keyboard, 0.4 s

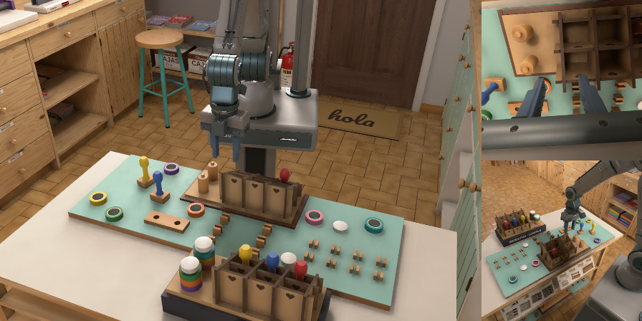R -37 625 977, 0 100 0, 94 0 -35, 44. Base. Camera 1592, 0 55 83, 100 0 0

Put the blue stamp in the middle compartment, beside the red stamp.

> a90 f4 w4
